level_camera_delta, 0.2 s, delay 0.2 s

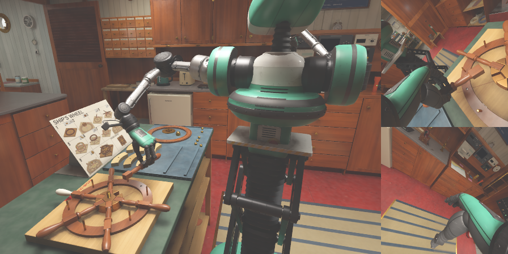R 549 87 1368, 0 100 0, 43 0 91, 96, tips 15 -12 123, 21 106 124, 4 106 125, -13 107 122, -28 104 102. L -188 432 797, 3 100 1, -86 3 52, 14, tips 16 -32 124, 24 -62 125, 7 -62 125, -10 -43 56, -22 -41 51. Base. Camera 558, -1 34 94, 100 2 0

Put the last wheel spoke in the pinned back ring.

R500500500 L483525466499521501486t502483494i498509497m499509496r500501501l501500501 B500500500
